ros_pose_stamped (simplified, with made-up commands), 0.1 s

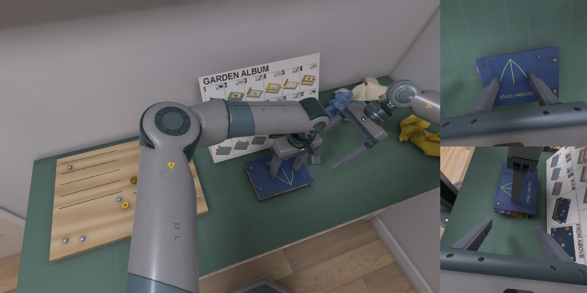R 517 -328 884, 0 57 -82, 100 0 0, 104. L 513 -185 850, 0 0 -100, 1 100 0, 73. Base. Camera 223 143 1522, 54 -19 -82, -32 -95 1
right_pose: {position: {x: 0.5174, y: -0.3278, z: 0.8842}, orientation: {x: -0.675, y: -0.673, z: -0.213, w: 0.212}}
right_gripper: {position: 0.1038}
left_pose: {position: {x: 0.5126, y: -0.1854, z: 0.8502}, orientation: {x: -0.004, y: -1.000, z: 0.002, w: 0.002}}
left_gripper: {position: 0.0733}
base: {forward: 0.0000, left: 0.0000, turn_left: 0.000}

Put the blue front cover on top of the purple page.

right_pose: {position: {x: 0.5175, y: -0.3279, z: 0.8842}, orientation: {x: -0.675, y: -0.673, z: -0.213, w: 0.212}}
left_pose: {position: {x: 0.5124, y: -0.1854, z: 0.8501}, orientation: {x: -0.008, y: -1.000, z: 0.002, w: 0.002}}
left_gripper: {position: 0.0887}
